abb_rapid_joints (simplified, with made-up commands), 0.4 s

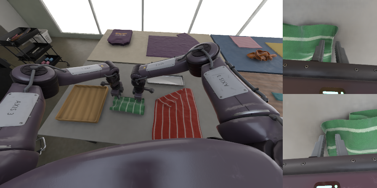R joints 91 10 -123 77 -58 7 88, 504 -48 822, 0 0 -100, -95 31 0, 24. L joints 86 15 -117 66 -63 7 36, 554 108 823, 0 0 -100, 95 -31 0, 24. Torso joints 763. Base. Head -8 56. Camera 128 -10 1462, 55 -8 -83, -14 -99 0
T_ROB_R: MoveAbsJ [90.5,9.7,-122.8,77.4,-57.7,6.8,87.6], v10, fine, tool0;
T_ROB_R: g_MoveTo 23.8;
T_ROB_L: MoveAbsJ [86.1,15.2,-116.7,66.5,-62.8,7.2,36.1], v10, fine, tool0;
T_ROB_L: g_MoveTo 23.7;
Set_torso [763.0];
Set_base [0.0,0.0,0.0];
Set_head [-8.0,56.1];

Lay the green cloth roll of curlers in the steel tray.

T_ROB_R: MoveAbsJ [94.0,10.9,-120.4,80.2,-60.9,8.3,88.3], v100, fine, tool0;
T_ROB_R: g_MoveTo 63.8;
T_ROB_L: MoveAbsJ [90.1,18.3,-114.6,71.6,-66.4,7.6,37.1], v100, fine, tool0;
Set_base [0.0,0.1,0.0];
